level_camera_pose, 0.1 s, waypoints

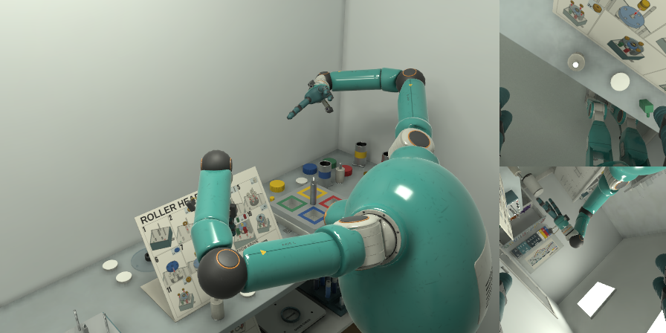R 170 571 1504, -34 2 -94, 78 -56 -29, 126, tips 0 -75 146, 12 74 147, -12 74 147. L -97 757 1014, -1 100 0, 32 0 95, 126, tips 0 75 145, 12 -74 147, -12 -74 147. Base. Camera 979, -2 46 89, 100 4 0
R543643626466502406578444471126t500500500i500500500m500500500 L476689504499600500532500595126t500500500i500500500m500500500 B500500500

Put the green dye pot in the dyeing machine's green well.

R545645626470505405579446472126 L476689504499600501532500595126 B500499500
